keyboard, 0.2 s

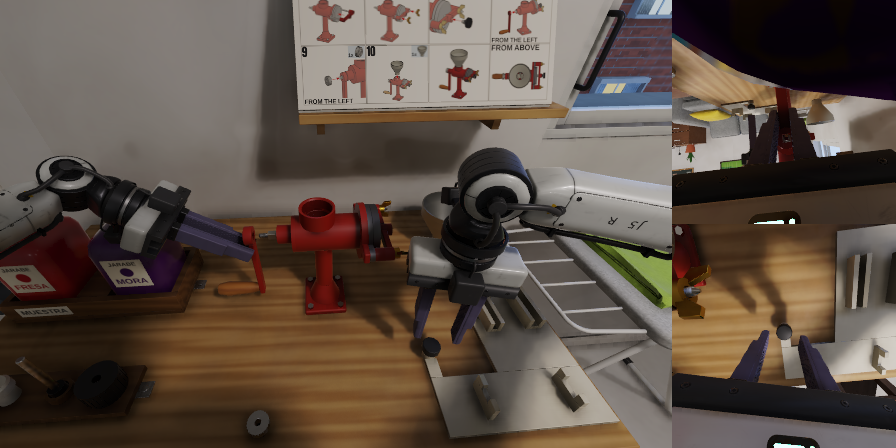R 158 409 258, 0 100 0, 98 0 -18, 46. L -156 345 376, 85 53 6, -8 0 100, 17. Base. Head -6 38. Camera 479, 0 61 79, 100 0 0

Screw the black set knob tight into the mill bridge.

L> x17
